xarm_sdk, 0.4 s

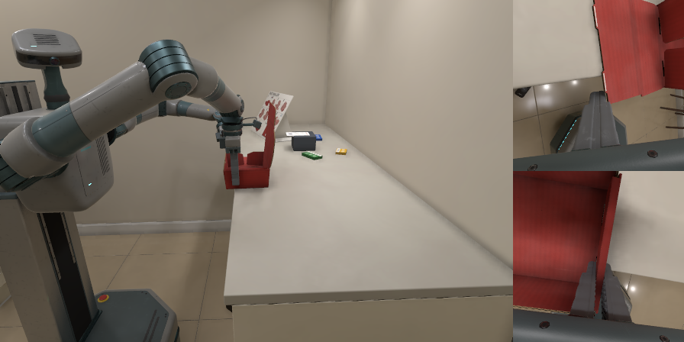R 565 57 890, 2 -1 -100, 4 -100 1, 9. L 523 424 840, 18 -63 -76, 3 -77 64, 0. Base. Camera 623 -914 1274, 2 94 -34, 100 -2 -2
right.set_servo_cartesian([565.5, 56.9, 890.0, 179.6, -0.9, 2.4])
right.set_gripper_position(57)
left.set_servo_cartesian([523.4, 423.6, 840.3, 139.6, -6.8, 8.2])
left.set_gripper_position(0)
base.move(0.0, 0.0, 0.0)

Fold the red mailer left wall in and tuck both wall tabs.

right.set_servo_cartesian([565.6, 58.0, 879.5, 179.8, -1.0, 2.5])
right.set_gripper_position(27)
left.set_servo_cartesian([532.5, 408.1, 912.2, 139.6, -6.8, 8.2])
